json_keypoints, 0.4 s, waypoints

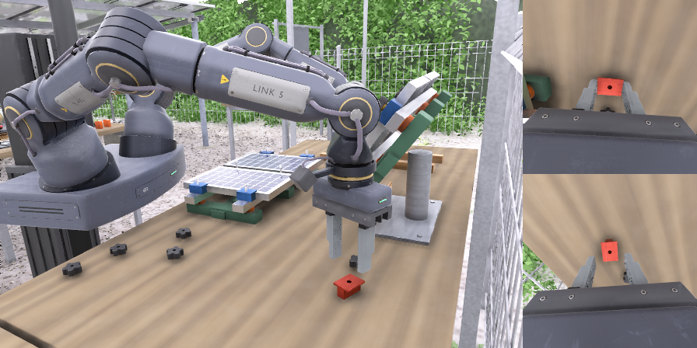R 652 -290 65, 0 0 -100, -79 62 0, 46. L 636 296 29, 0 0 -100, 98 -21 0, 40. Base. Camera 671 -834 362, -26 92 -29, 97 25 -5
{"right": {"points": [651.8, -290.2, 184.9, 677.7, -310.4, 64.9, 625.7, -269.8, 64.9]}, "left": {"points": [635.9, 295.2, 148.8, 665.0, 289.5, 28.7, 606.7, 301.9, 28.8]}, "base": [0.0, 0.0, 0.000]}

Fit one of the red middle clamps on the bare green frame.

{"right": {"points": [651.8, -290.2, 184.9, 677.8, -310.4, 64.8, 625.8, -269.8, 64.9]}, "left": {"points": [626.9, 291.3, 190.5, 637.3, 289.5, 70.5, 616.6, 293.9, 70.5]}, "base": [0.0, 0.2, 0.000]}
